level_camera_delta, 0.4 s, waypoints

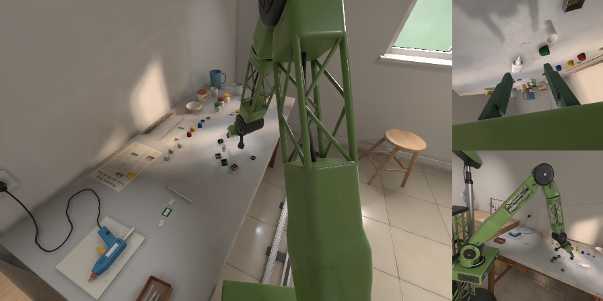R 42 604 794, -21 75 62, -95 -1 -31, 60. Base. Head 5 42. Camera 1462, 0 67 74, 100 0 0

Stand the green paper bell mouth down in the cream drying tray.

R483485528500445500499 B500500500 E501500
